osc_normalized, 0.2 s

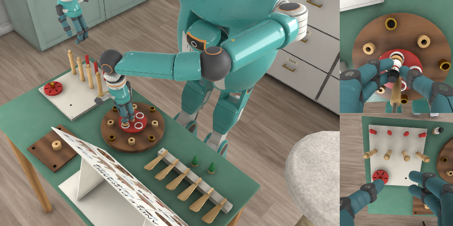R 420 -356 243, 0 0 -100, -2 100 0, 36, tips 0 -27 145, 12 26 146, -12 26 146. L 481 -74 81, -4 10 -99, -30 -95 -8, 7, tips 0 12 145, 12 -12 146, -12 -13 146. Base. Camera 1012 501 976, -54 -39 -75, -62 78 4

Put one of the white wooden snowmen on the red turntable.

[0.000, 0.000, 0.000, 0.000, 0.000, 0.000, 0.43, 0.000, 0.000, 0.000, 0.000, 0.000, 0.000, 0.000, 0.000, 0.000, 0.000, 0.003, -0.036, 0.000, 0.000, 0.000, 1.00, 0.000, 0.000, 0.000, 0.000, 0.000, 0.000, 0.000, 0.000, 0.000, 0.000, 0.000, 0.000]
